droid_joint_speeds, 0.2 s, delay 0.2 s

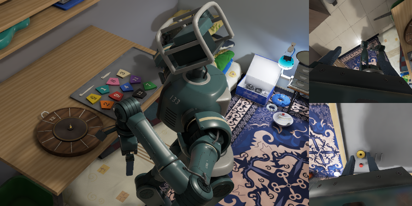R joints 72 135 -122 86 -70 47 -116, -55 -668 36, -1 -1 -100, 84 -55 0, 34. L joints 122 63 -85 118 -59 111 -118, 329 260 387, 0 0 -100, 0 -100 0, 110. Torso joints 375. Base. Camera 495 1154 1412, -20 -73 -65, -98 21 6

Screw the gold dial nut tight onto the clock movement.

[0.08, -0.06, -0.11, -0.06, 0.00, -0.05, -0.03, 0.69, 0.00, 0.00, 0.00, 0.00, 0.00, 0.00, 0.00, 0.00, 0.000, 0.000, 0.000, 0.00]
